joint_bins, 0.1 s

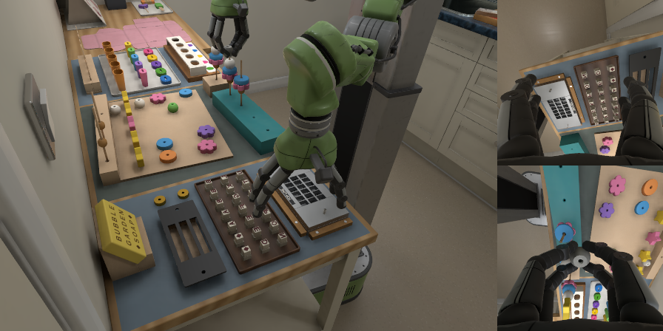R joints -23 -61 84 96 112 157 127, 312 -99 215, 5 2 -100, 99 14 5, 5, tips 19 -10 146, 18 11 146, -18 11 145, -18 -11 146. L joints 40 -32 74 68 124 143 -107, 347 424 147, 0 0 -100, 98 -18 0, 126, tips 18 74 147, 18 -74 147, -18 -74 147, -18 74 147. Torso joints 845. Base. Camera 581 799 576, -27 -72 -64, -94 34 2

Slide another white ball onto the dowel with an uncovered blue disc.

124 125 125 134 127 130 130 0 128 128 128 128 128 128 128 128 128 128 128 128 128 128 128 128 128 128 128 255 128 128 128 128 128 128 128 128 128 128 128 128 128 128 128 128
